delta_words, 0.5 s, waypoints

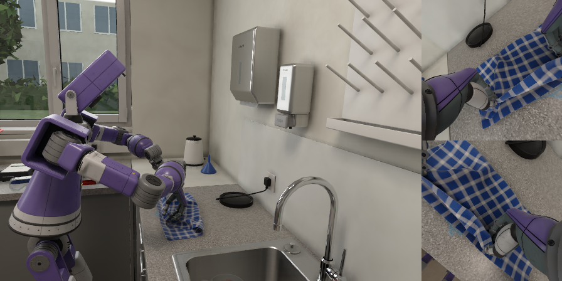R -170 581 1219, -54 80 -26, 72 60 35, 19, tips 15 30 125, 21 64 125, 4 64 125, -13 64 122. L -225 564 1428, -25 97 -7, -93 -26 -27, 0, tips 15 -44 124, 22 -51 126, 2 -47 124, -13 -47 122. Camera 1524, 1 19 98, 100 -4 0

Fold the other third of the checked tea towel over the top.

R right 0 tipaway 0 close 12t500506500i500494500m500495500r500494500 Lt505467482i497523488m502508496r500499500
